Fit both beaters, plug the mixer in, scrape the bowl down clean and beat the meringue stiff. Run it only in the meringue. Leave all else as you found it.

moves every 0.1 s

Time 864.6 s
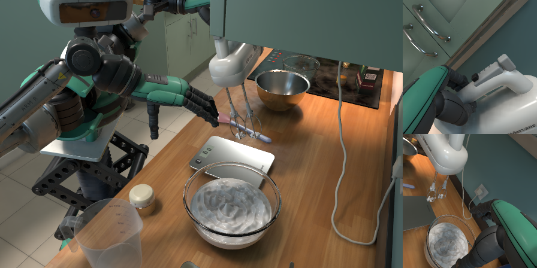C537 R494587371526596505594474520096t515487623i521606624m504607625r487607622l472604602e394593335 L522560428571569484436572526000t515459621i522448622m506453620r490456556l478458551e481558527

B502510541
R498499499500500500500 B501506525
R498499498
hold
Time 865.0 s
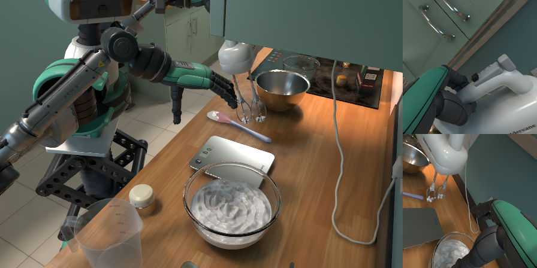C537 R502586382525597507592474528096t515487623i521606624m504607625r487607622l472604602e405593337 L525560441572569490434572521000t515459621i522448622m506453620r490456556l478458551e476558536

hold
hold
hold
hold
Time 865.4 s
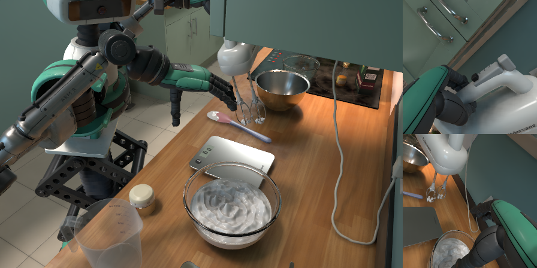C537 R501587381525597508593474527096t515487623i521606624m504607625r487607622l472604602e405593337 L525560440572569490434572521000t515459621i522448622m506453620r490456556l478458551e476558536

hold
hold
hold
hold
